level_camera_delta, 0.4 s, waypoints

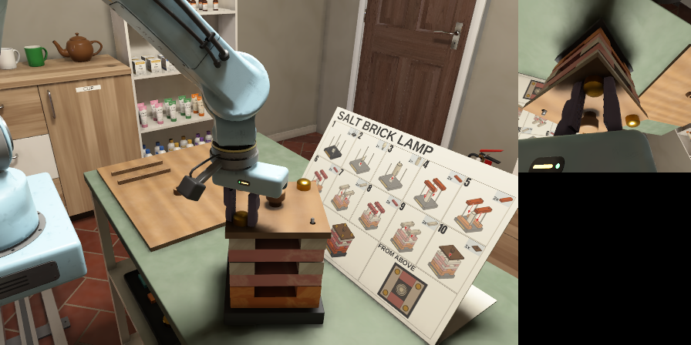R -32 338 517, -1 100 0, -93 -1 37, 25. Base. Camera 544, 1 46 89, 100 -2 0

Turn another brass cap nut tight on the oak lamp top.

R509499507499605500475 B500500500
